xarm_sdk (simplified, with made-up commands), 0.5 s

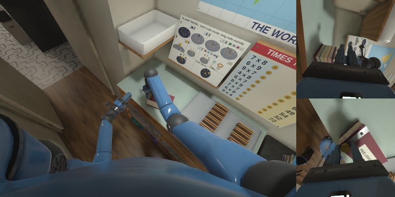R 580 30 115, -1 0 -100, 63 -77 -1, 35. L 557 177 140, 87 -49 0, 0 1 100, 13. Base. Camera 99 6 857, 52 4 -85, 8 -100 0
right.set_servo_cartesian([579.8, 30.4, 115.1, -179.6, 0.3, 39.3])
right.set_gripper_position(314)
left.set_servo_cartesian([556.6, 177.4, 139.8, 89.8, 0.5, 60.5])
left.set_gripper_position(121)
base.move(0.0, 0.0, 0.0)

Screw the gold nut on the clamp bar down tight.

right.set_servo_cartesian([580.1, 31.1, 115.4, -180.0, -0.1, 61.4])
left.set_servo_cartesian([556.3, 177.3, 140.0, 89.8, 0.5, 60.5])
base.move(0.0, 0.1, 0.0)
